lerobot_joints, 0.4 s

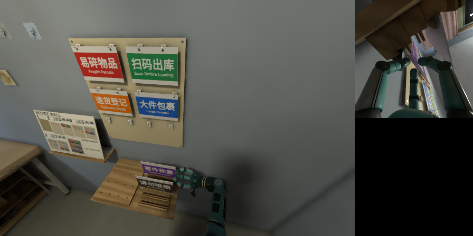R joints -63 26 60 65 -79 -127, 57 484 76, -96 24 13, -2 -56 83, 21, tips 0 -18 152, 16 9 152, -16 9 152. Torso joints 594. Base. Head 86 33. Camera 36 89 734, 6 84 -54, 100 -7 0
{"j1.pos": -63.0, "j2.pos": 25.5, "j3.pos": 59.9, "j4.pos": 64.8, "j5.pos": -79.2, "j6.pos": -126.6, "grip.pos": 14, "thumb_x.pos": 0.0, "thumb_y.pos": -18.3, "thumb_z.pos": 152.2, "index_x.pos": 16.3, "index_y.pos": 9.4, "index_z.pos": 152.2, "middle_x.pos": -16.0, "middle_y.pos": 9.3, "middle_z.pos": 152.2, "t1.pos": 594.2, "forward.pos": 0.0, "left.pos": 0.0, "turn_left.pos": 0.0, "pan.pos": 86.0, "tilt.pos": 33.0}

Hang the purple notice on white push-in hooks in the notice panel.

{"j1.pos": -64.3, "j2.pos": 25.4, "j3.pos": 60.6, "j4.pos": 63.7, "j5.pos": -79.8, "j6.pos": -122.3, "grip.pos": 14, "thumb_x.pos": 0.0, "thumb_y.pos": -18.4, "thumb_z.pos": 152.1, "index_x.pos": 16.5, "index_y.pos": 9.4, "index_z.pos": 152.1, "middle_x.pos": -16.2, "middle_y.pos": 9.2, "middle_z.pos": 152.2, "t1.pos": 594.1, "forward.pos": -0.1, "left.pos": 0.0, "turn_left.pos": 0.0, "pan.pos": 86.0, "tilt.pos": 33.0}
